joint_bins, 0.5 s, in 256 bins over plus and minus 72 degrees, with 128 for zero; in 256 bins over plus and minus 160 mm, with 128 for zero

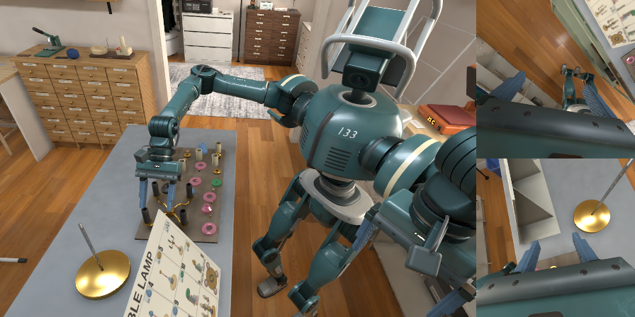R joints 100 44 -101 91 -79 50 -7, 583 -131 209, 37 46 -81, 78 -62 0, 62. L joints -8 129 28 100 132 -97 26, 370 348 402, 0 0 -100, 0 -100 0, 110. Torso joints 443. Base. Camera 689 381 763, -46 -64 -62, -84 55 5

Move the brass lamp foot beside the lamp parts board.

129 120 116 125 89 112 188 122 128 128 128 128 128 128 128 255 128 128 128 128
